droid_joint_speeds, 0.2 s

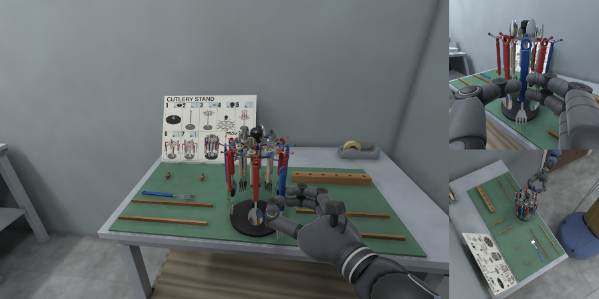R joints 28 73 -108 111 65 14 141, 507 -372 172, 85 52 -3, 52 -85 1, 6, tips 0 -15 159, 15 13 160, -15 13 160. Torso joints 894. Base. Camera 76 -320 504, 88 16 -44, 15 -99 -5

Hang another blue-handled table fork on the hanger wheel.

[0.03, 0.04, 0.02, 0.08, -0.05, -0.03, -0.03, 1.00, 0.000, 0.000, 0.000, 0.000, 0.000, 0.000, 0.000, 0.000, 0.000, 0.000, 0.000, 0.000, 0.00]
